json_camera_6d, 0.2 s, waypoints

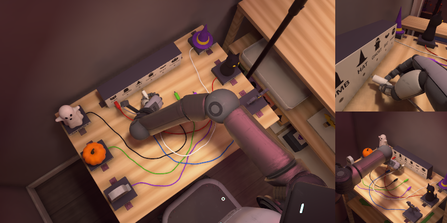R -76 -56 1090, -37 -29 88, 83 -53 17, 4, tips 14 27 104, 13 49 106, 6 38 52, -9 36 47. Base. Camera 1064, 1 -29 -96
{"arm": {"position": [-0.076, -0.056, 1.090], "rotation": [-0.419, -0.795, -0.438, 0.831, -0.530, 0.169], "gripper": 0.004, "thumb": [0.014, 0.027, 0.104], "index": [0.013, 0.049, 0.106], "middle": [0.006, 0.038, 0.052], "ring": [-0.009, 0.036, 0.047]}, "base": [0.000, 0.000, 0.000]}

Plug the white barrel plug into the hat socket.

{"arm": {"position": [-0.077, -0.056, 1.090], "rotation": [-0.418, -0.796, -0.438, 0.831, -0.530, 0.169], "gripper": 0.000, "thumb": [0.015, 0.035, 0.102], "index": [0.014, 0.041, 0.103], "middle": [0.006, 0.038, 0.053], "ring": [-0.008, 0.035, 0.047]}, "base": [0.000, 0.000, 0.000]}
